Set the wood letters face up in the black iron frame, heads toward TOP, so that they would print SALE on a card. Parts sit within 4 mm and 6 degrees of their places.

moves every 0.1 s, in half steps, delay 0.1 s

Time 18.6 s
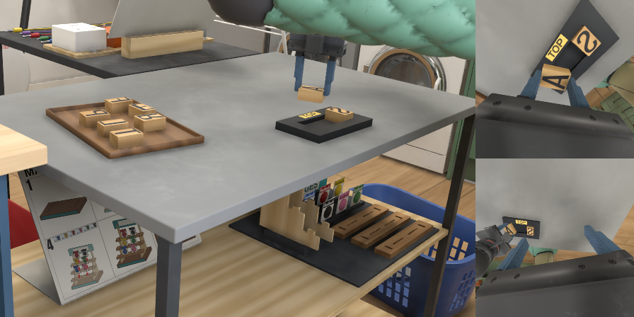C521 R563527628500600500536500593110e677491679 L552584571500600499592500460050e511519452

L535524515502538499500
L515520503502518499500
L506512499
hold
L502500499
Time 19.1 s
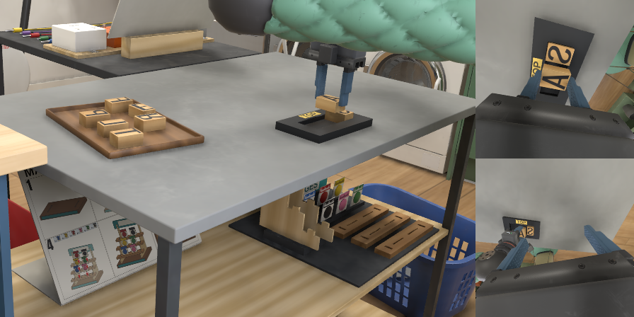C521 R562527628500600500536500593110e676490678 L561590575500600500573500432050e512523459

hold
L501498497
hold
hold
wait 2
L501502497
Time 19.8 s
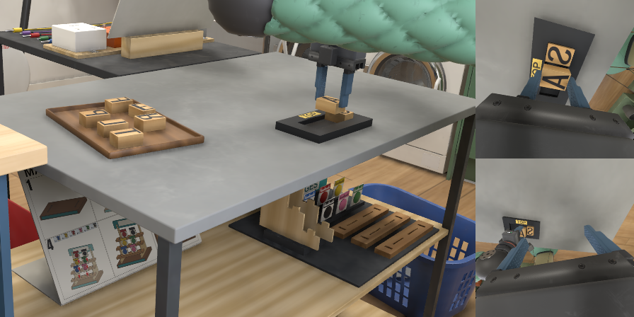C521 R562527628500600500536500593110e677490678 L561591575500600500574500432050e512523459

L501508497
L501514497
L501518497
L501520497
L502520499
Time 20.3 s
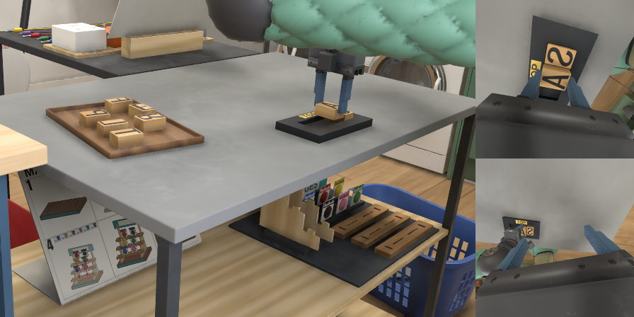C521 R562527628500600500536500593110e677490678 L561594575500600500574500432050e512525460

L504516500
L504510500
L504504500
L502500499500500500514
hold
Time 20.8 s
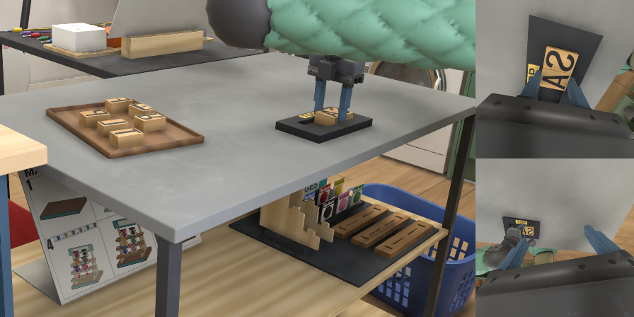C521 R562527628500600500536500593110e677490678 L561598576500600500574500432050e512528460

hold
hold
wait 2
L502490499
L501482497
L487468493500496500500
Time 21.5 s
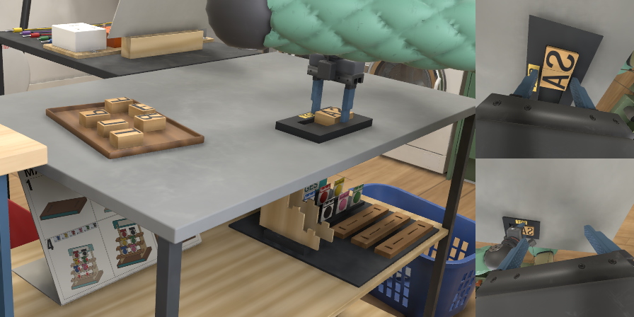C521 R562528628500600500536500593110e677490678 L561598576500600500574500432064e512528460

L469456485500488500500
L438454472500476500500
L410460462500466500500e492480438
L391474456500460500500
L380486453500456500500
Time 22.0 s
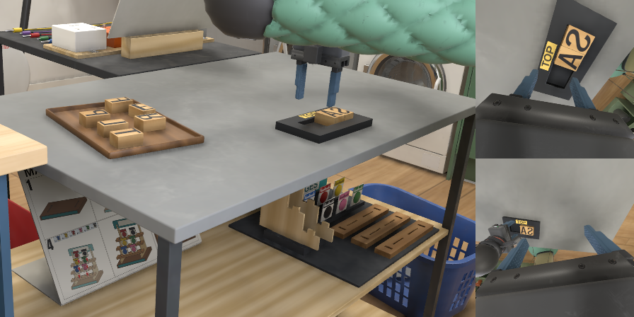C521 R562527628500600500536500593110e676490678 L549589571500600500584500445064e511522451

L382498452500456500500
L377498452501454502500
L377498452501456502500
L377496452500456500500
L379496451498454501500e501504468
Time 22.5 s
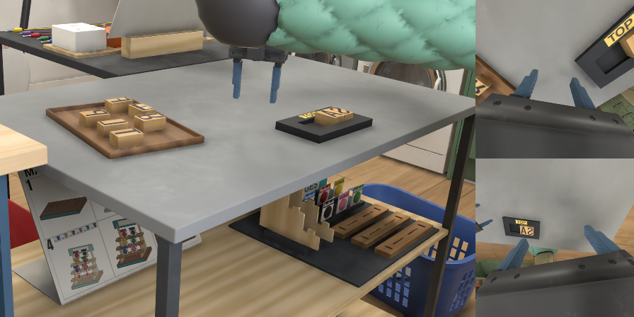C521 R562528628500600500536500593110e677491679 L516587559500600501599500483064e510522432

L379496451498454501500e501500477
L380496453501456502500e501504481
L379498451501456502500e500512484
L379498451501456502500e500512491
L377500452501456502500e499506503
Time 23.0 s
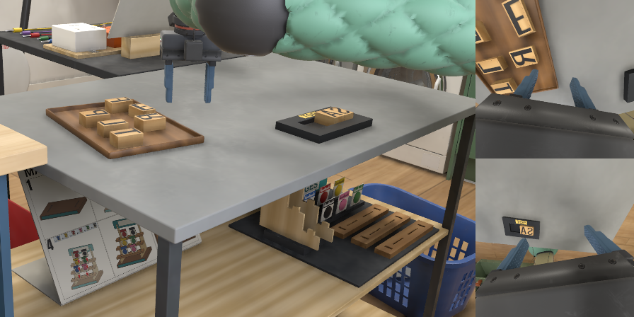C521 R562528628500600500536500593110e677491679 L484587546501600500597499524064e511522422

L387510454499458503500
L396512458499462503500
L425516470500472500500
L453522480500482500500
L482518492
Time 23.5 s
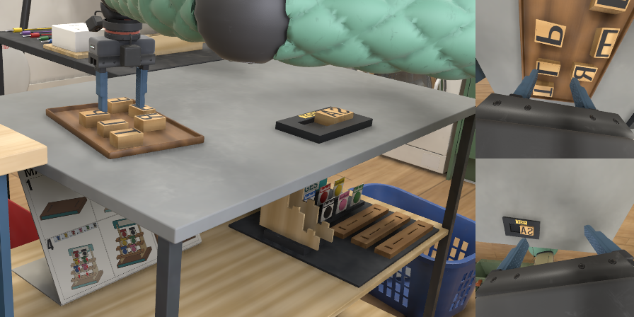C521 R562527628500600500536500593110e677491679 L455590535501600500582499557064e511524421

L496512497
L504504498501500502500
L504500498
hold
hold
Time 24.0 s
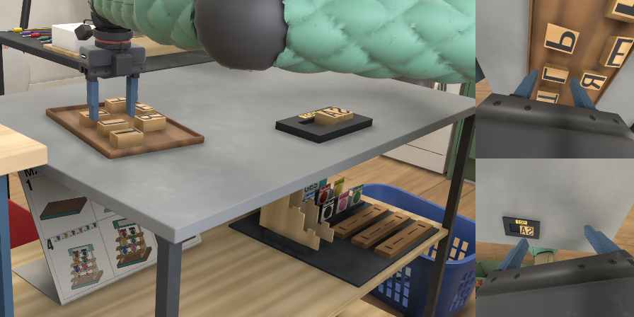C521 R562527628500600500536500593110e677491679 L453594534500600500580500560064e511526421

hold
L502510499
L502522499
L501522497
L501512497
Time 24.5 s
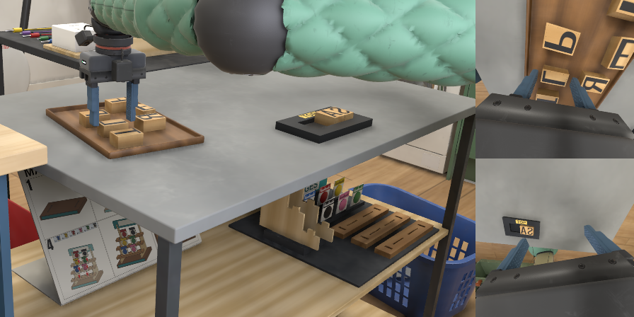C521 R562527628500600500536500593110e677491679 L453597535500600500580500560064e511527422

hold
L504500498
L502498499500500500482
L501498497
L501496497
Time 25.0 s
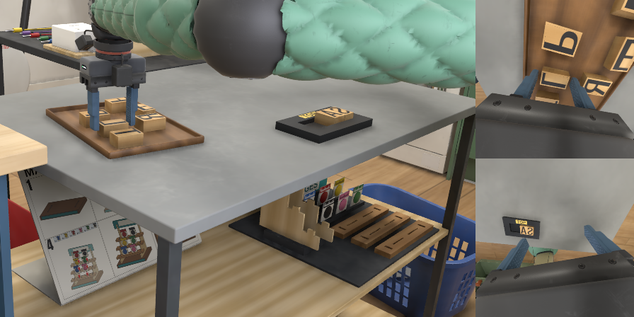C521 R562527628500600500536500593110e677491679 L453599535500600500580500560052e511528422

hold
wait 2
L502488499500500500490
L502476499
L504456500500498500500
L512440501500494500500
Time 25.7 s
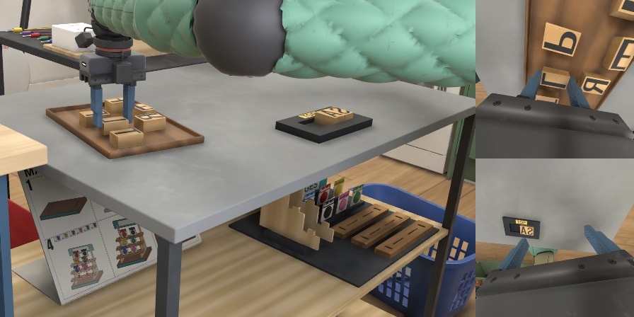C521 R562528628500600500536500593110e677491679 L453597535500600500580500560050e511527422

L536436508500484500500
L563446516500470500500
L591466526500456500500
L612486536500446500500e499492512
L623496539500440500500e499490519
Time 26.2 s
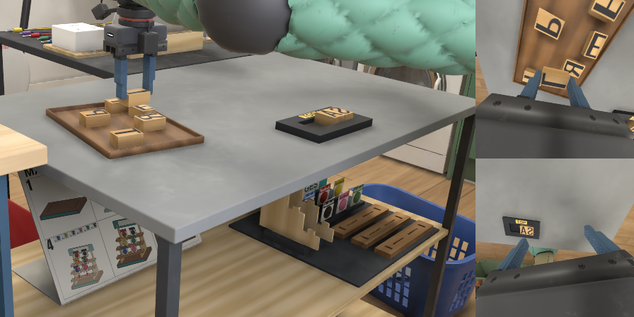C521 R563527628500600500536500593110e677491679 L465583539500600500566500575050e511521420

L624496538499440498500
L625498540501438497500
L628498541502438499500
L624498538502440499500
L624498538499440498500
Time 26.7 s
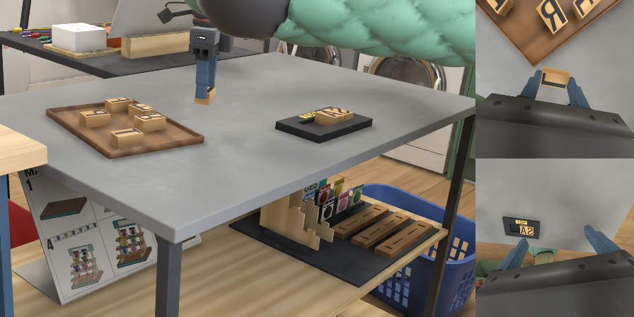C521 R562527628500600500536500593110e677491679 L498583550499600500515500599050e511518424

L625498540499438498500
L627498543500438500500e499490566
L625498540502438499500
L624500538502440499500
L619508536501442497500
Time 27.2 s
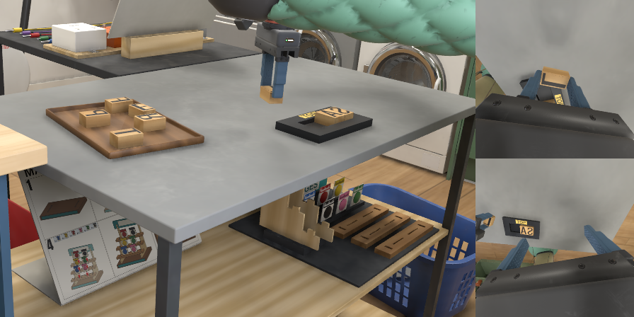C521 R562528628500600500536500593110e677491679 L531583561499600500460500592050e511514437

L606514534499446498500
L578522522500460500500
L547524511500478500500
L522520504502490499500
L506512499
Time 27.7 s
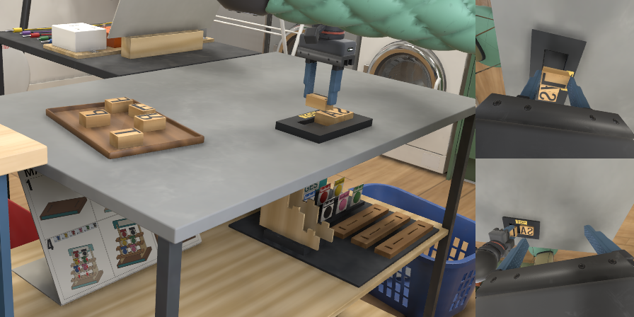C521 R562528628500600500536500593110e676491678 L554588569500600499427500569050e512516451

L501506497
hold
hold
hold
hold
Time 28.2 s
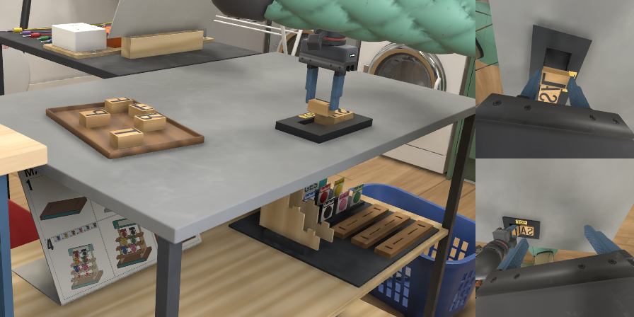C521 R562527628500600500536500593110e677491678 L555591569500600500427500568050e511517452

hold
L501502497
L501508497
L502514499
L502518499
L502520499
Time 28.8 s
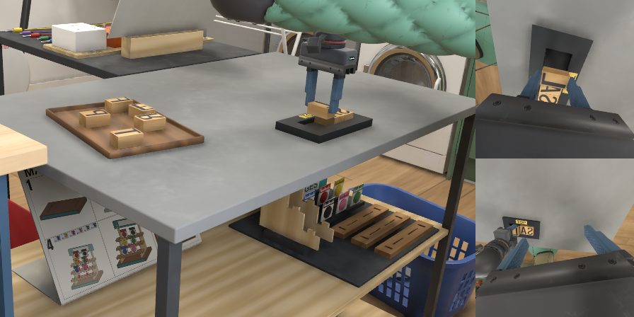C521 R562527628500600500536500593110e677491678 L555593569500600500427500568050e511518452

L501518497
L504514498
L504510500
L503506501
L502502499500498500514e501504511
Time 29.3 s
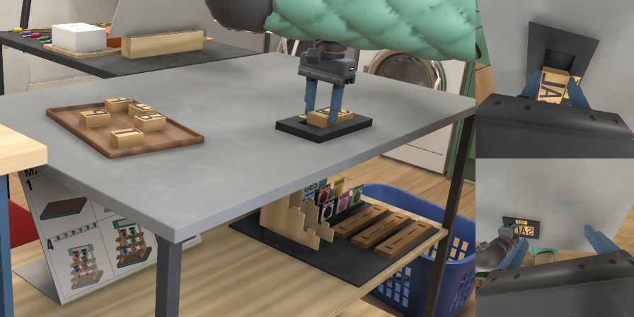C521 R562527628500600500536500593110e677491678 L556598569500600500427500568050e511521453

L502500499
hold
hold
hold
hold
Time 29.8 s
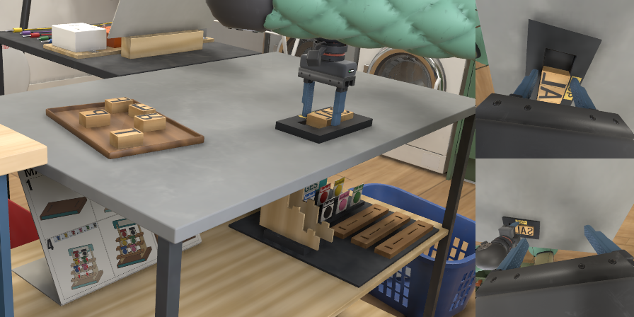C521 R562528628500600500536500593110e677490679 L556598570500600500426500567064e511521454

L501490497
L499480498
L489466497
L472456494500502500500
L440454494
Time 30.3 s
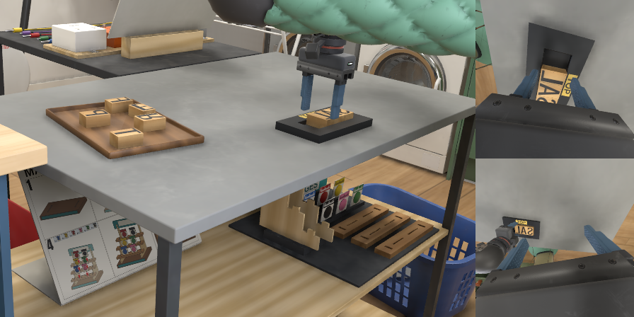C521 R562528628500600500536500593110e677490679 L554594569500600500426500568064e511519453

L412460492
L392474489500502500500
L383488490
L379496490500502500500
L379498490e499508489
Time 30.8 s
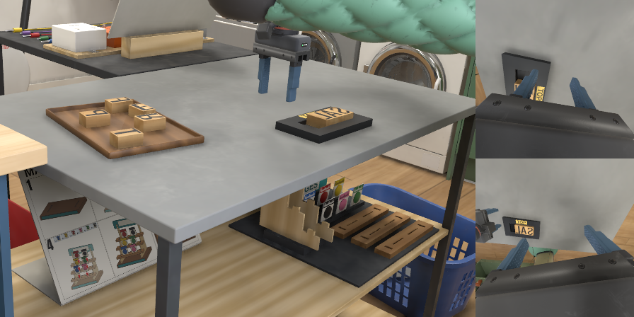C521 R562528628500600500536500593110e677490679 L528587568500600500427500569064e511517444

L383498490501502502500
L382496491501502502500
L383496490501502502500
L383496490501502502500
L382498491501502502500
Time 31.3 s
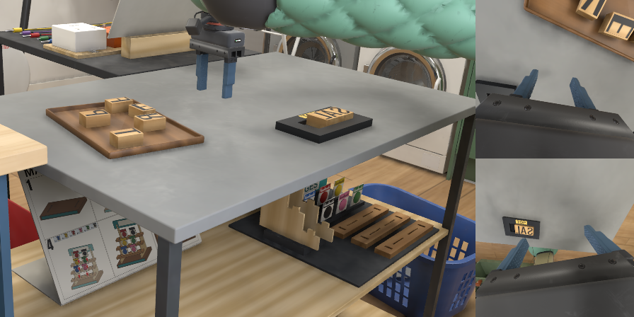C521 R562527628500600500536500593110e677490679 L496587565501600500429501570064e510518440

L382500491501502502500
L388506489
L398514491499502503500
L426520492
L460522497
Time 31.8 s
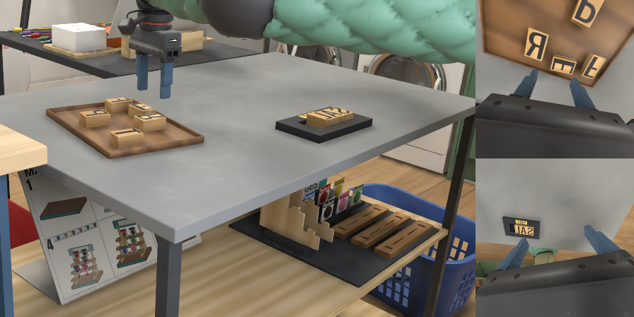C521 R562528628500600500536500593110e677490679 L466590563501600500430501571064e510521444

L483516498501500502500
L496512497
hold
hold
L502498499
